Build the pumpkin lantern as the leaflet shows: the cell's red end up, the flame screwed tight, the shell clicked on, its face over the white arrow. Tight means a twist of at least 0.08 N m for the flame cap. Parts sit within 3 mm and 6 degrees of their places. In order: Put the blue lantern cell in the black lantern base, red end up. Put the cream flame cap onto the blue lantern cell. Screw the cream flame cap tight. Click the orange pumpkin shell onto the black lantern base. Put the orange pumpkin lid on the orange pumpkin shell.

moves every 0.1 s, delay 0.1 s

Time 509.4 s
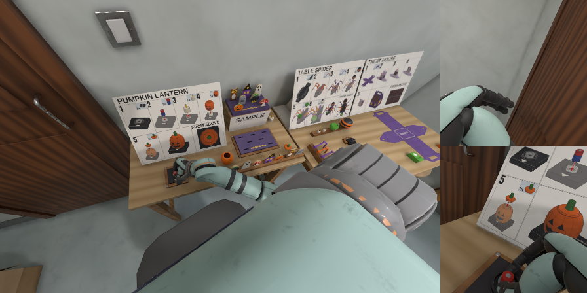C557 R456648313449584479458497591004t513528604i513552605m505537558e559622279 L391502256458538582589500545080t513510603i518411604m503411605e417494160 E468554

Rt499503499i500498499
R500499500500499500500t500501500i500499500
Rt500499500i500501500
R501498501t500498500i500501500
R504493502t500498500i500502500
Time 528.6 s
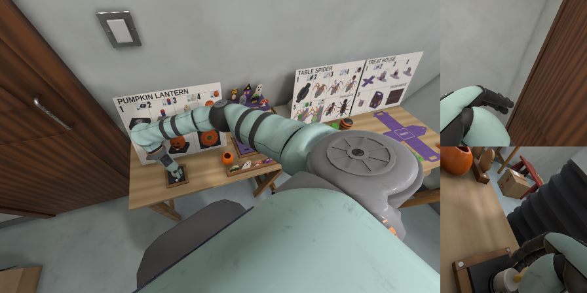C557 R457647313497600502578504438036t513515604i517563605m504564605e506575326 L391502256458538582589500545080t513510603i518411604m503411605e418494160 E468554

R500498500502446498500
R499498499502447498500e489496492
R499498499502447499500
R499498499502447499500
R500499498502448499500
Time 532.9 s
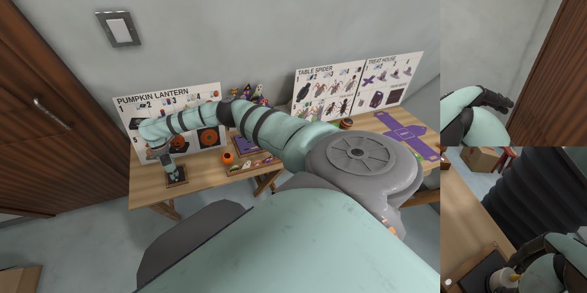C557 R456646312498600503533504406022t513521604i518555605m503555605e513575331 L391502256458538582589500545080t513510603i518411604m503411605e418494159 E468554

R500500501498552503500
R501500501499552503500e543499513
R501500501499552502500
R501500501499550502500
R501500501499547503500e525498505
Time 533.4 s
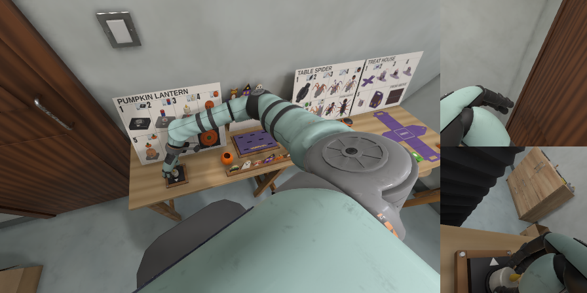C557 R456646312499600503438502421022t514521604i518555605m503555605e535574339 L390502256458538582589500545080t513510603i518411604m503411605e417494160 E468554

R502500499499546503500e530524492
R502499499499549503500
R501499500500552503500
R500499500501553503500
R500498501501553502500
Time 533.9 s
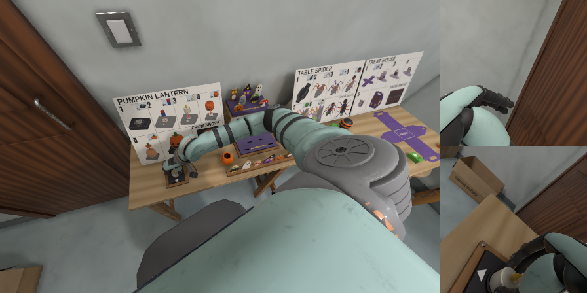C557 R456647312499600501400499503021t513521604i518555605m503555605e549588332 L390502256458538582589500545080t513510603i518411604m503411605e417494159 E468554

R501498501501553502500
R501499501501553502500
R501499500501553502500t500519494i499487496
R501498500501553501500e465531435
R501498500501552501500t500517495i499488496
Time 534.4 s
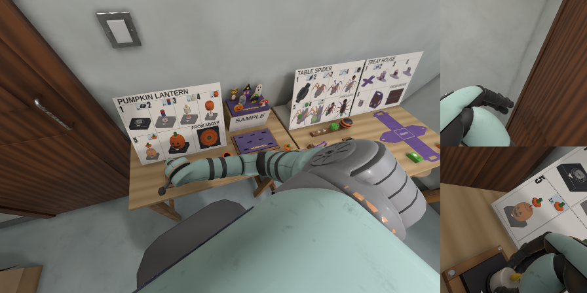C557 R455647313497600501449498586021t513521604i518555605m503555605e542614304 L390502256458538582589500545080t513510603i518411604m503411605e417494160 E468554

R502498500502537500500t500508499i500495499m500497499
Rt501500500i501500500m501500500
Rt501499500i500501500m500501500
R502499500501499500500t501499500i500502500m500501500
R501499500501484500500t501498500i500502500m500502500e515497525
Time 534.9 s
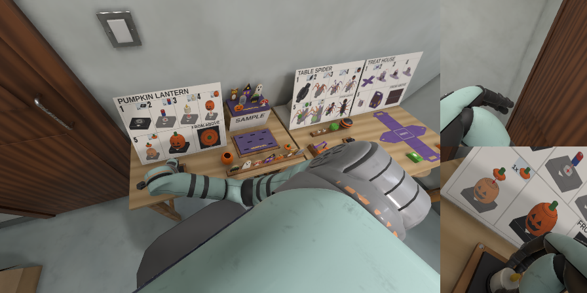C557 R456646313498600502500498600024t512520604i518556605m503556605e530619284 L391502256458538582589499545080t513510603i518411604m503411605e418494160 E468554

R501498500501462500500t501497500i500504500m500504500
R501498501501450499500t500495500i500505500m500506500
R502498501501448498500t500497500e533464571
R502498500501447498500i500503500
R502498500500447499500
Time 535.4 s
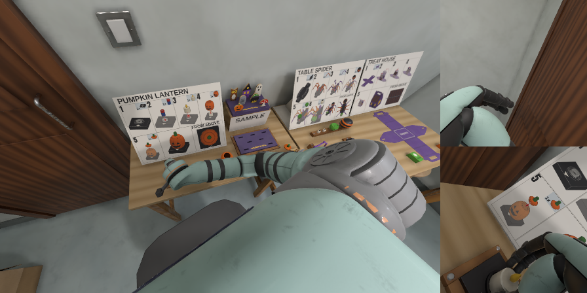C557 R455646312498600504438496578035t513515604i518562605m503562605e544610311 L391502256458538582589500545080t513510603i518411604m503411605e417494160 E468554

R501498500500447499500
R501498499500446498500
R502497499499447498500
R501496499499448499500e472434534
R501496502500453499500e462437524
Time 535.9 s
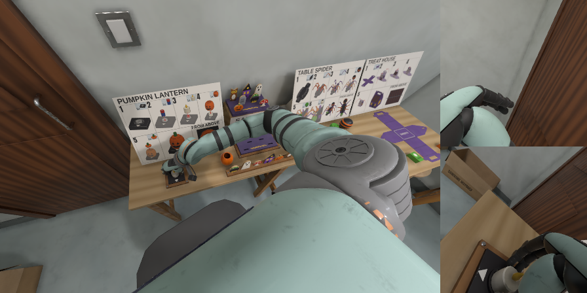C557 R456647312499600504401499489036t513515604i518563605m503563605e546583335 L390502256458538582589500545080t513510603i518411604m503411605e417494160 E468554

R500496505501459499500e472468509
R499496502500460499500
R500497499499455499500
R501497498500450499500
R501498498501447499500
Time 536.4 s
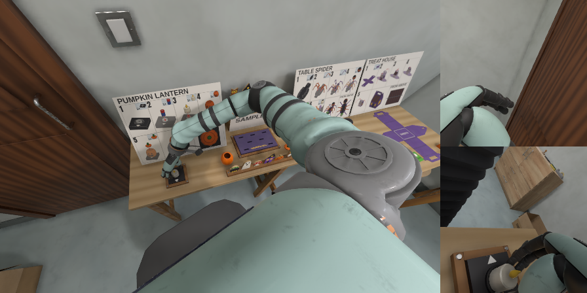C557 R456646313498600503442502418036t513515604i518563605m503563605e533570339 L391502256458538582589500545080t513510603i518411604m503411605e418494159 E468554

R500498499501447499500
R499498499501447498500e454497482
R500499499502447498500
R501498500502447498500
R501498500503447498500
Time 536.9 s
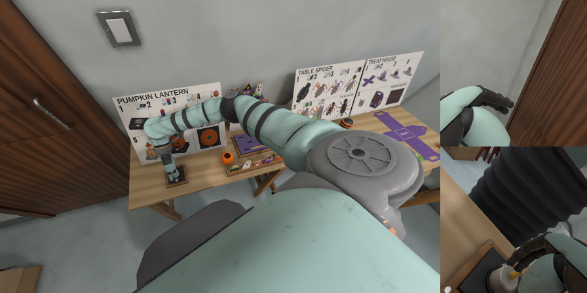C557 R456646312497600502537503407036t513515604i518563605m503563605e512572331 L391502256458538582589500545080t513510603i518411604m503411605e418494159 E468554

R501498499503447498500e469495479
R502498500502446498500
R501498500502446499500
R501499500503447499500
R501499500503447499500
